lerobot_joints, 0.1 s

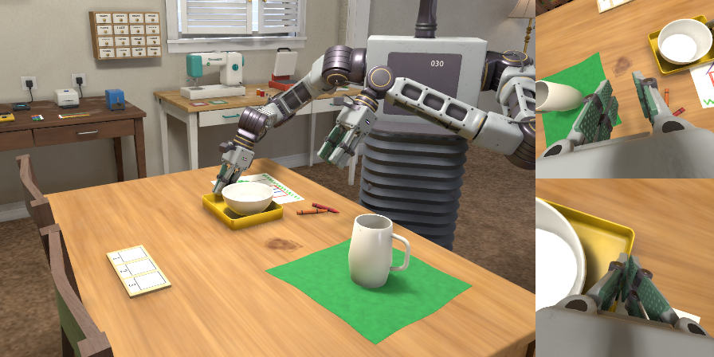R joints -47 39 40 134 -148 82 49, 343 -566 42, 33 -34 -88, -70 -71 2, 3. L joints 67 5 -74 111 -138 86 49, 445 -224 209, 44 -44 -79, -71 -71 0, 36. Torso joints 263. Camera 1625 -110 571, -91 -22 -34, -24 97 1
{"right_j1.pos": -46.8, "right_j2.pos": 39.0, "right_j3.pos": 39.6, "right_j4.pos": 134.4, "right_j5.pos": -148.0, "right_j6.pos": 81.7, "right_j7.pos": 49.0, "right_grip.pos": 2, "left_j1.pos": 66.6, "left_j2.pos": 5.4, "left_j3.pos": -73.8, "left_j4.pos": 110.7, "left_j5.pos": -138.4, "left_j6.pos": 85.7, "left_j7.pos": 49.1, "left_grip.pos": 32, "t1.pos": 263.3}

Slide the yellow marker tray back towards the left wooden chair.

{"right_j1.pos": -46.4, "right_j2.pos": 39.3, "right_j3.pos": 41.0, "right_j4.pos": 133.2, "right_j5.pos": -146.9, "right_j6.pos": 81.2, "right_j7.pos": 47.7, "right_grip.pos": 0, "left_j1.pos": 66.6, "left_j2.pos": 5.4, "left_j3.pos": -73.8, "left_j4.pos": 110.7, "left_j5.pos": -138.4, "left_j6.pos": 85.7, "left_j7.pos": 49.1, "left_grip.pos": 32, "t1.pos": 263.4}
